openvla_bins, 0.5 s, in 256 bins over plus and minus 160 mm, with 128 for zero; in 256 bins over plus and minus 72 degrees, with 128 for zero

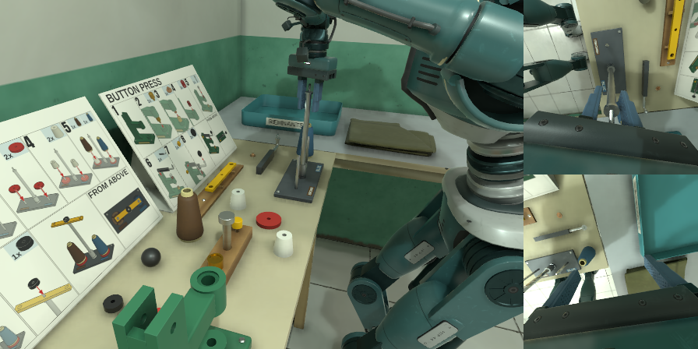R 148 -335 1100, -3 89 45, 29 -42 86, 110. L 119 -175 862, -3 89 45, -79 -30 53, 30. Base. Camera 445, 3 -89 -45

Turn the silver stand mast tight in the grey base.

128 128 128 128 128 128 255 128 128 128 131 35 79 70 128 128 128
